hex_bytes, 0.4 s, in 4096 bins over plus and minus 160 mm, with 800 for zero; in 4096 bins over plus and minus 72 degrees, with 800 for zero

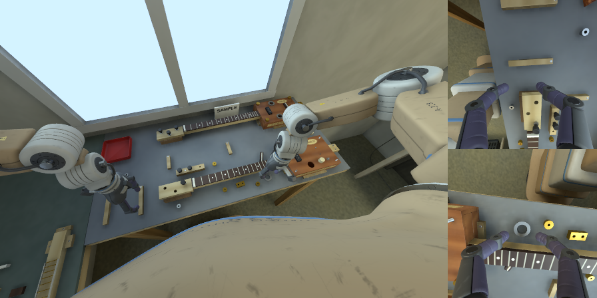R 198 595 253, 0 100 0, -94 0 -35, 46, tips 0 -32 146, 0 31 146. L -312 544 139, 0 100 0, -25 0 97, 47, tips 0 32 146, 0 -32 146. Base. Head -14 57. Camera 646, 0 84 54, 100 0 0

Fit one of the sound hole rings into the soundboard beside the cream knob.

7E37F78B7800800800A1A8008008008008008008008008008008008009F9800800800800800800800800800800800
